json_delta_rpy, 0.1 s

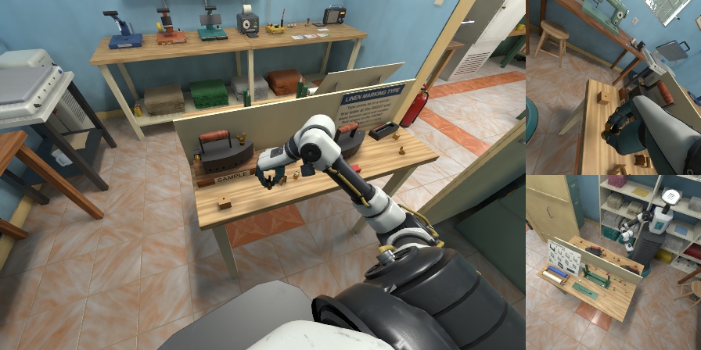R 408 -253 131, 3 1 -100, 60 80 2, 3, tips 15 37 124, 24 55 125, 6 55 125, -10 42 56, -22 42 51. Base. Head -29 47. Camera 76 -43 613, 57 -32 -75, -48 -88 1

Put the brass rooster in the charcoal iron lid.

{"arm": {"position": {"x": -0.1, "y": 0.9, "z": 0.2}, "grip": 0.00}, "base": {"forward": 0.1, "left": -2.6, "turn_left": -0.1}}
